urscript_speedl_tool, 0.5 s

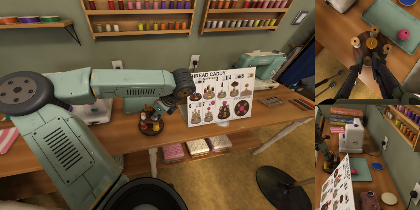R -7 404 358, -34 90 27, 63 0 78, 23. Base. Camera 536, 0 68 73, 100 0 0

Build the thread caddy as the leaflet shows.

speedl(in_tool([-0.002, 0.000, 0.004, 0.00, 0.00, 0.00]), a=5)
rq_move(175)
set_base([0.000, 0.000, 0.000])
